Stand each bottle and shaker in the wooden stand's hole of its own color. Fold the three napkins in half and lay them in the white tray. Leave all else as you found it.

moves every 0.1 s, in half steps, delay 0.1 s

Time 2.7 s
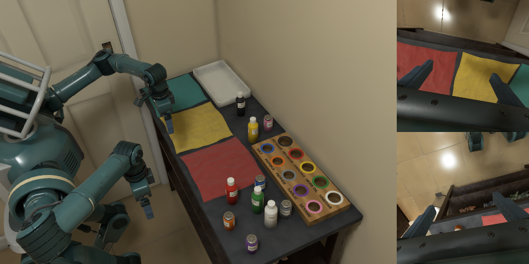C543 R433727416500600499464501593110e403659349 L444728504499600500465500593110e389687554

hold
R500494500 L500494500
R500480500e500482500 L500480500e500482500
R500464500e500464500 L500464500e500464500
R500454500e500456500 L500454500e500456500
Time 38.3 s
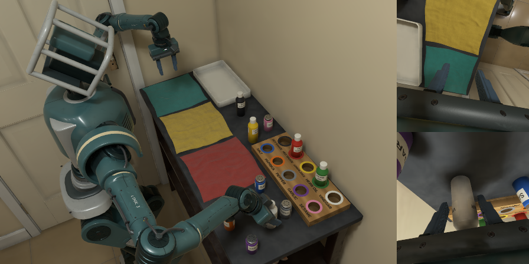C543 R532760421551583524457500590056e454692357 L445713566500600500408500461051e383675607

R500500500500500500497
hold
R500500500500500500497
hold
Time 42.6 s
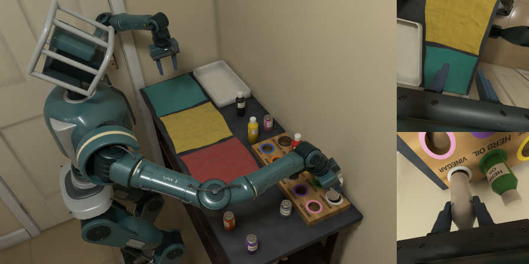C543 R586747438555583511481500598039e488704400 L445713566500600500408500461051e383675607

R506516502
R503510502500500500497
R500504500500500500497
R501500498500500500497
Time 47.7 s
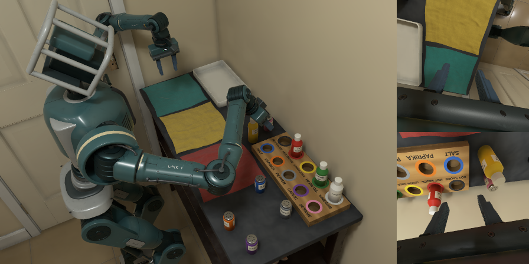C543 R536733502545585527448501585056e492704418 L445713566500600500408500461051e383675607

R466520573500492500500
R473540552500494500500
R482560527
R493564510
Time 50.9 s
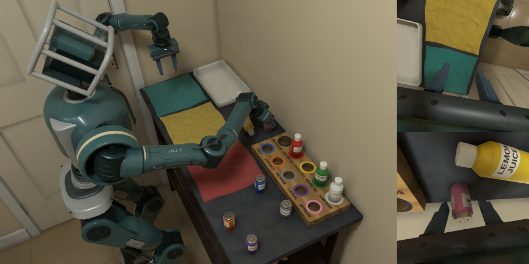C543 R543763535541584535435500576056e486712450 L445713566500600500408500461051e383675607

hold
hold
hold
R500500500500500500494
hold
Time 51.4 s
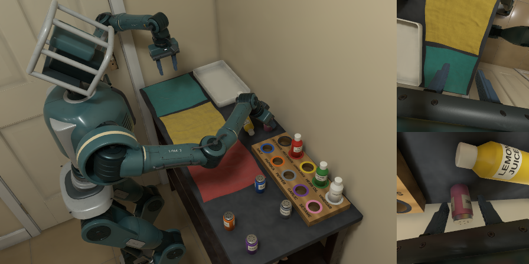C543 R543763535541584535435500576056e486712450 L445713566500600500408500461051e383675607

R500500500500500500494
hold
R500500500500500500494
hold
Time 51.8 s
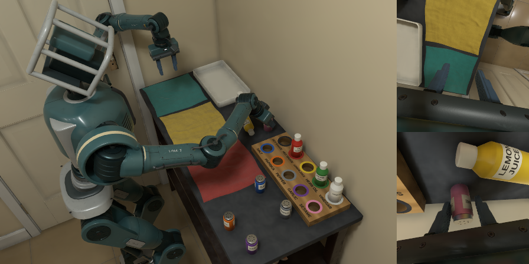C543 R544763535541584535435500576044e486712450 L445713566500600500408500461051e383675607

R500500500500500500494
hold
R500500500500500500494
hold
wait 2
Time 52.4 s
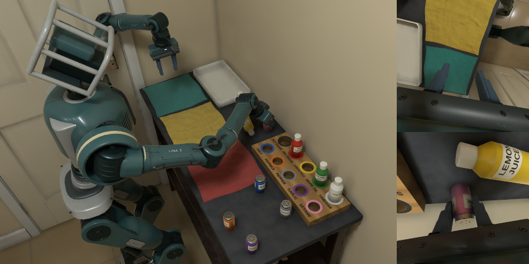C543 R544763535541584535435500576035e486712450 L445713566500600500408500461051e383675607

R500490500500500500510
R500480500500500500494
R500470500500502500494
R498464496500502500494
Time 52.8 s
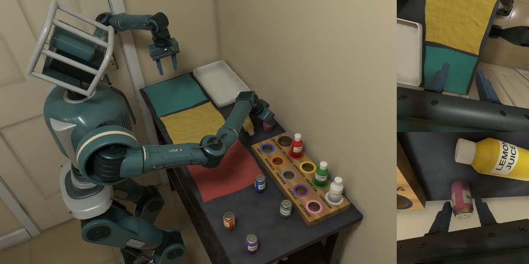C543 R544761535541584535435500576044e486712450 L445713566500600500408500461051e383675607

R497462493500500500494
R496468488500500500494
R494472477500502500494
R491474466500504500494e510500459
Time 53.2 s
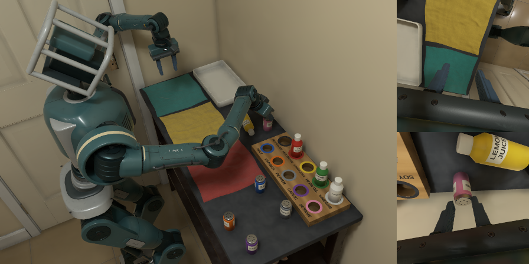C543 R542753533542584535436500577032e488709447 L445713566500600500408500461051e383675607

R490476453500504500500e509506446
R490480443500506500494
R493484438500508500500
R498490434500508500494
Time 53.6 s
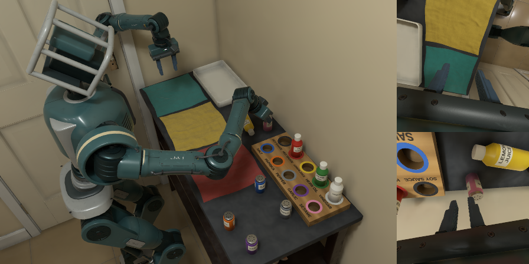C543 R540748523543584533439500579020e490709435 L445713566500600500408500461051e383675607

R502494425500510500500
R506494418499514502495
R511496414499514502500
R514496413500514500497
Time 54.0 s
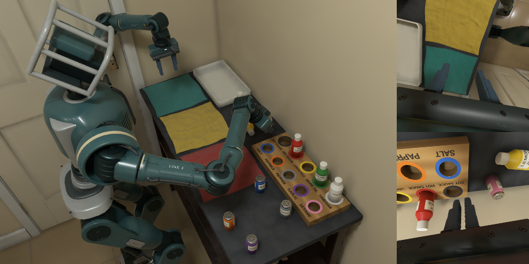C543 R541746505546584529447500585009e491709420 L445713566500600500408500461051e383675607

R519498412500516500500
R524500415500514500497
R530502417500514500500
R533500417500516500500
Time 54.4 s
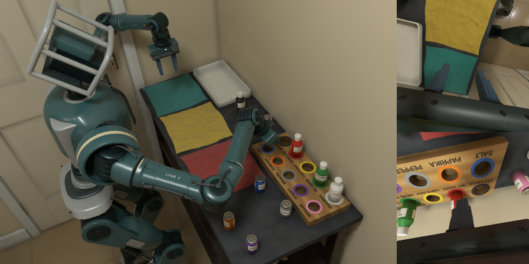C543 R545746485549584524456500590000e489708405 L445713566500600500408500461051e383675607

R533500417500516500500
R530500417499514502500
R532502415499514502500
R533502417500514500500
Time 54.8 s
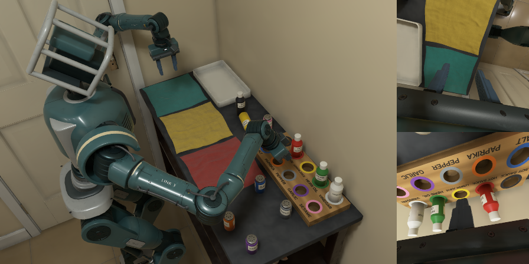C543 R552746469551584519466500594000e485706395 L445713566500600500408500461051e383675607

R531502420500512500500
R529502423498510499500
R528502428498508499500
R526502435500508500500
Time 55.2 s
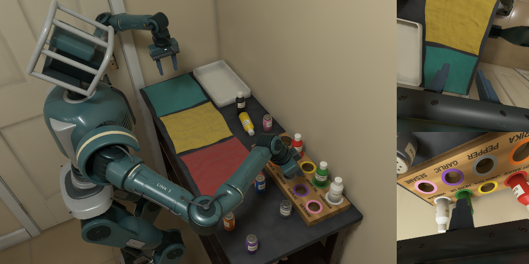C543 R559746451553584514475500597000e482704386 L445713566500600500408500461051e383675607

R525502444500506500500
R523504450500504500500
R521506457500504500500
R519506464
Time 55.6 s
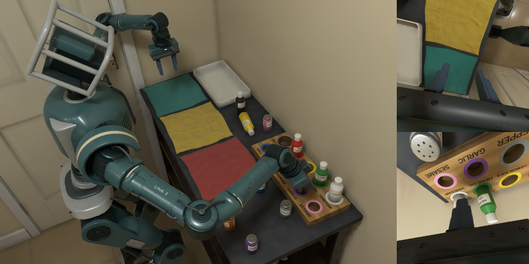C543 R565747437553584511480500598000e479703382 L445713566500600500408500461051e383675607

R513508473500502500500
R510512478
R508516484
R505520489
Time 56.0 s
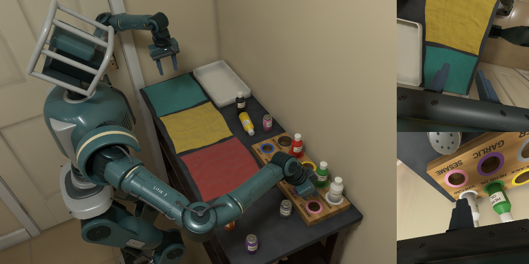C543 R568749431553584511481500598000e478703381 L445713566500600500408500461051e383675607

R503518495
R502514497
hold
hold
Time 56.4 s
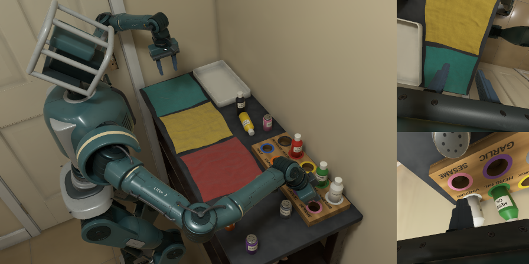C543 R569753430553584511481500598000e478704381 L445713566500600500408500461051e383675607

hold
hold
R496494507500498500510
R488488514500498500513
R484480521500498500500
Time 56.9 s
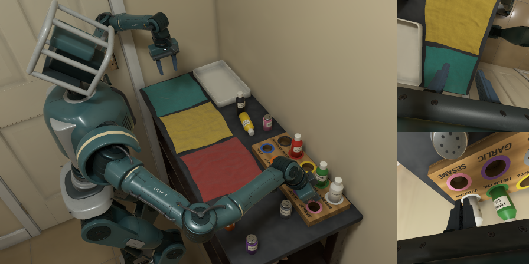C543 R568752431553584511480500598008e478704381 L445713566500600500408500461051e383675607

R481476526500496500508
R480478530500494500500
R480484535500494500508
R478488545500492500500
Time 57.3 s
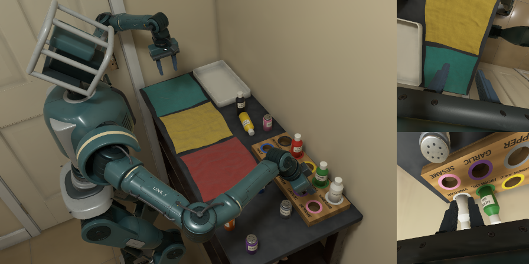C543 R563747437553584513477500597024e478703380 L445713566500600500408500461051e383675607

R475494553500492500509
R471496562500490500500
R467496572500488500510
R464498577500486500500
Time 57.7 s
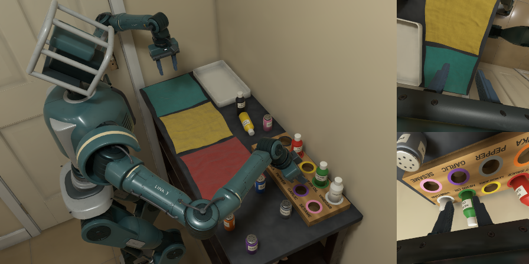C543 R557745449552584516470500595041e480703383 L445713566500600500408500461051e383675607

R463498581500486500508
R463498581500486500500
R465498582502486501506
R465498582502488501500
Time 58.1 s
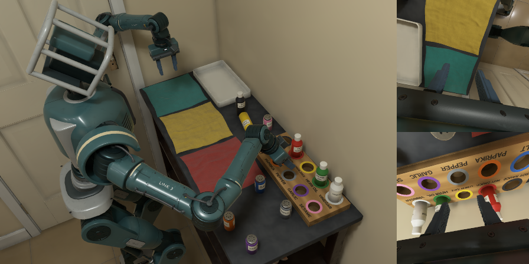C543 R549745467550584522460500592058e483705390 L445713566500600500408500461051e383675607

R465498582500488500504
R465498582500486500500
R467500583500486500500
R468500582500488500500
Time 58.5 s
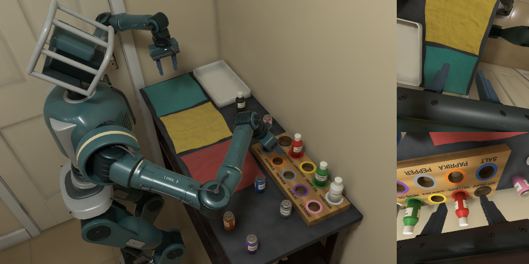C543 R541745486548584527451500587064e487707400 L445713566500600500408500461051e383675607

R468500582500488500500
R472504580500488500500e508514560
R474510576500488500500
R479518572502488501500
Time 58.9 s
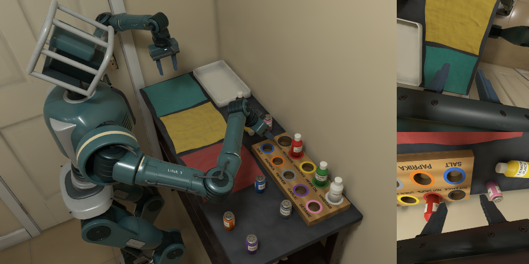C543 R535745504545584531443500582064e490709413 L445713566500600500408500461051e383675607

R484518568502490501500
R488520559500492500500
R492520552500492500500
R496520546
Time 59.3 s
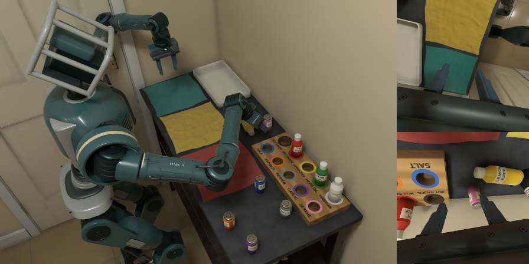C543 R531750518542584534437500578064e490711426 L445713566500600500408500461051e383675607

R501520539500498500500
R510522533
R517524528
R525524528
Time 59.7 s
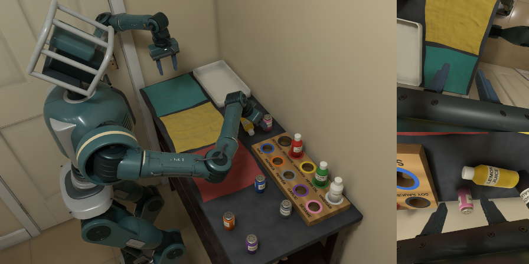C543 R533754527541584535436500577064e489712435 L445713566500600500408500461051e383675607

R531524530501500498495
R530522527
R526520522500500500495
R522516517
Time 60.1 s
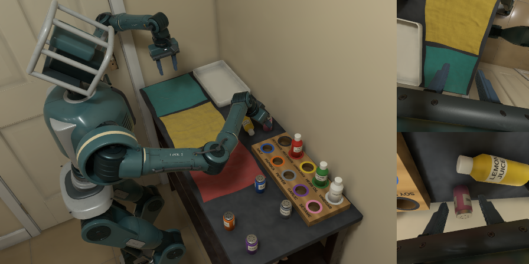C543 R539760533542584535436500577057e488713443 L445713566500600500408500461051e383675607

R517514514
R511514509
R506510506
R503506502
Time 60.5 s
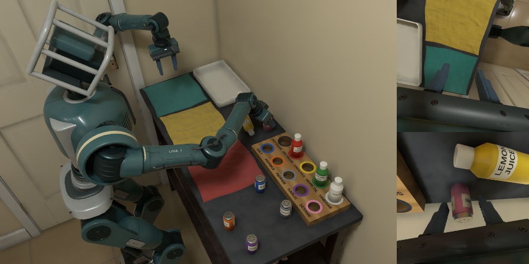C543 R543763536542584535436500577057e486712449 L445713566500600500408500461051e383675607

hold
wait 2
R500500500500500500495
hold
hold
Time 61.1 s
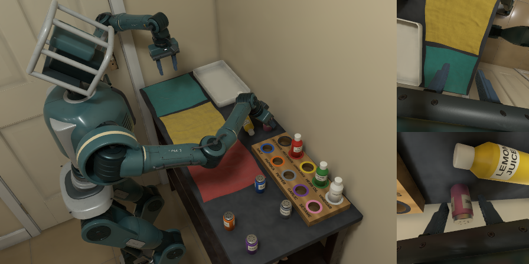C543 R543763536542584535436500577057e486713450 L445713566500600500408500461051e383675607

R500500500500500500495
hold
R500500500500500500495
hold
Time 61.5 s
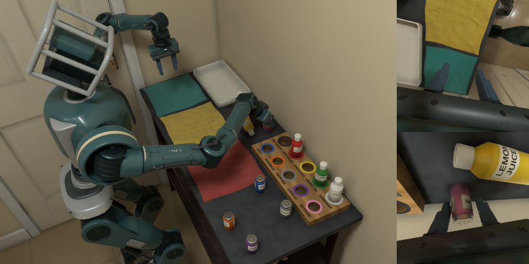C543 R543763536542584535436500577047e486713450 L445713566500600500408500461051e383675607

R500500500500500500495
hold
R500500500500500500495
hold
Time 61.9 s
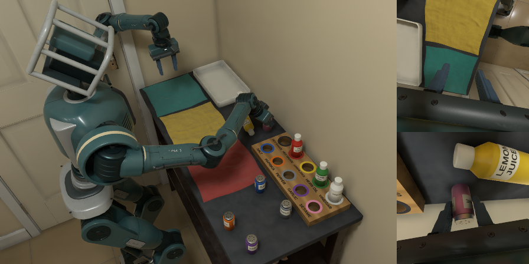C543 R543763536542584535436500577037e486713450 L445713566500600500408500461051e383675607

R500500500500500500495
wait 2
R500490500
R500480500
R499470497
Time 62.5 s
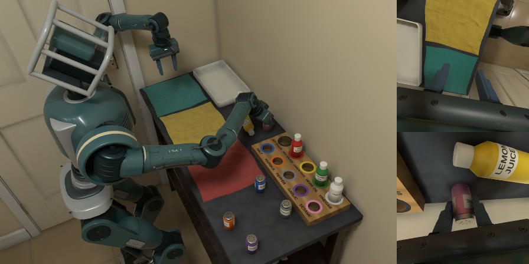C543 R543762536542584535436500577035e486712450 L445713566500600500408500461051e383675607

R498464496
R497462493
R495468490
R494472480500502500500
